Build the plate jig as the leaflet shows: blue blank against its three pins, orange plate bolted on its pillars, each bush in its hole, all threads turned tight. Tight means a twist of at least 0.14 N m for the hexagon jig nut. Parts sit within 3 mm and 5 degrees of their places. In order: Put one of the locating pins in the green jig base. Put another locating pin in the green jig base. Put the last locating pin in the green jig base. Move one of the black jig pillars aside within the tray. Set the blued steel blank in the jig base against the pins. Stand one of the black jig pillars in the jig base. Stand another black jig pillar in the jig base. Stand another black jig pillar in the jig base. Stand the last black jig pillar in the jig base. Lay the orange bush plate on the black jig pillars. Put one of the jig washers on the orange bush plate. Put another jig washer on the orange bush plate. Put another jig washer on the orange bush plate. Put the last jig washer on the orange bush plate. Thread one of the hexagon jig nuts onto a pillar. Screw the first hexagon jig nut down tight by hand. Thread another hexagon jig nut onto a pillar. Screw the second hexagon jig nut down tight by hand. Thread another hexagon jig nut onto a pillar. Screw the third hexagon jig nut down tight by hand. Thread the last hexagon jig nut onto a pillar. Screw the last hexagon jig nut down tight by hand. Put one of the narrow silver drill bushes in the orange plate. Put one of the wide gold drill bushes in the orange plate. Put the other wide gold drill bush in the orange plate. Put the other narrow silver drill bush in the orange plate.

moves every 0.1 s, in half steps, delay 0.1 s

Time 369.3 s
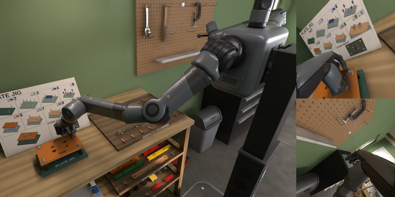C529 R617579603529593521527470592096t517487622i529606623m506607625r482607621e683524543 L401652432500600501586500449004t517468607i525439609m506457575r487460566e506591395

hold
L500500500
hold
hold
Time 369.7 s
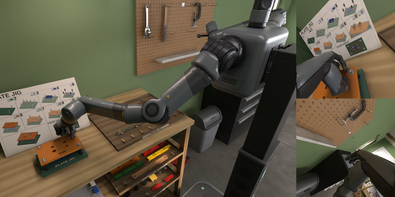C529 R617579603529593521527470592096t517487622i529606623m506607625r482607621e683524543 L401652432500600501586500449004t517468607i525439609m506457575r487460566e505591395

L511500502
L521500504
L524500511
L520500521i500501500
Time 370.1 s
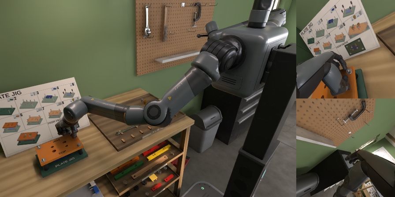C529 R617579603529593521527470592096t517487622i529606623m506607625r482607621e683524543 L403652432500600501586501449005t517468607i525437609m506457575r487460566e507592393

L511504527
L498504525i500503499
L483500515
L476500501
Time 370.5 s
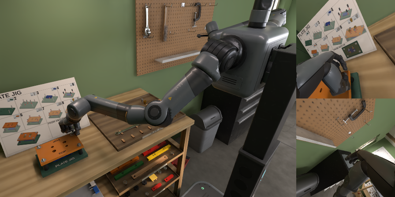C529 R618579603529593521527470592096t517487622i529606623m506607625r482607621e683524543 L404652438500600501586500449005t517469607i525439609m506457575r487460566e508593395

L476500486t500499500
L480498479t500496499
L493500486t499494498
L509504497t499494498
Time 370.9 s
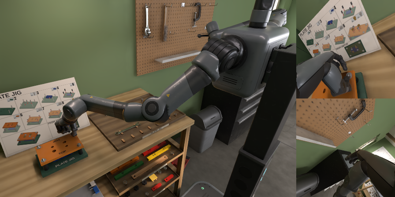C529 R618579603529593521527470592096t517487622i529606623m506607625r482607621e683524543 L400652435500600501586500449008t517472609i525439609m506457575r487460566e505591397

L513502502
Lt501497499
hold
L502500501
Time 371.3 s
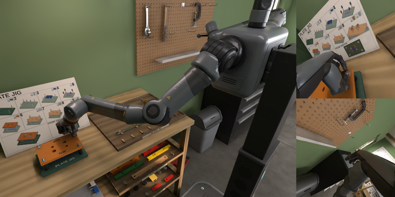C529 R617579603529593521527470592096t517487622i529606623m506607625r482607621e683524544 L402652435500600501586500449003t517467607i525439609m506457575r487460566e507592395

Lt501499500
Lt501500500
L499500502499492502500t501505500i501495500
L501498503496478502500t501506500
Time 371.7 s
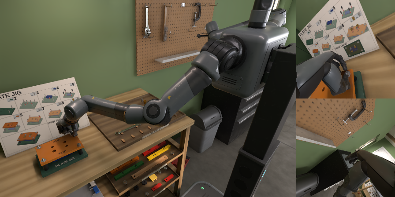C529 R617579603529593521527470592096t517487622i529606623m506607625r482607621e683524543 L402652435500600501586500450004t517468607i525439609m506457575r487460566e507592395

L501496503496470502500t500506500
L501496503499466502500
L502500501500464500500t499501500
L500500500500464500500
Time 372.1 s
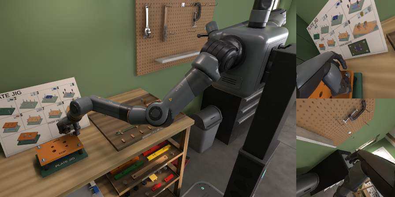C529 R617579603529593521527470592096t517487622i529606623m506607625r482607621e683524543 L402652436499600499596501470012t518474607i526434609m506457575r487460566e509595397

L498500499500464500500
L500502500500466500500
L503502499499466502500
L502500501499464502500
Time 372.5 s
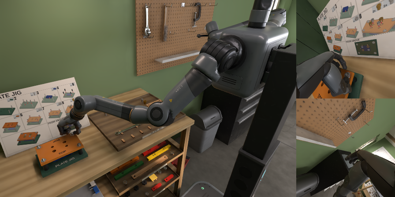C529 R617579603529593521527470592096t517487622i529606623m506607625r482607621e683524543 L402652435499600500600501496012t517474607i526434609m506457575r487460566e511598401

L500500500500464500500
L502502501498466499500
L502500501498466499500
L502502501500464500500
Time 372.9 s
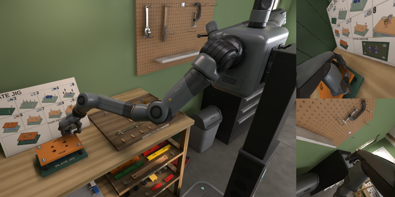C529 R617579603529593521527470592096t517487622i529606623m506607625r482607621e683524543 L403652436499600499598501522012t517474607i526434609m506457575r487460566e511599407

L500500500500464500500
L500500500500464500500
L502500501500466500500
L502502501500466500500
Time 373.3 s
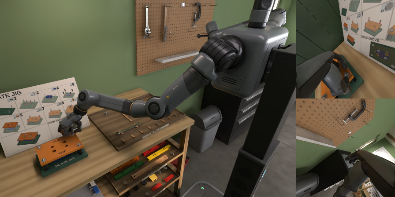C529 R617579603529593521527470592096t517487622i529606623m506607625r482607621e683524543 L402652436499600500588501547012t517474607i526434609m506457575r487460566e509598413

L500500500499466502500
L502500501498464499500
L502500501498468499500
L501500503500474500500
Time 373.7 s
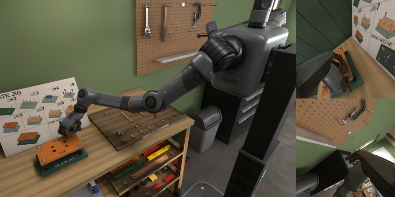C529 R617579603529593521527470592096t517487622i529606623m506607625r482607621e683524543 L403652436499600499573501568012t517474607i526434609m506457575r487460566e506594420

L502502501500482500500
L500500500500490500500
L500500500500496500500
hold
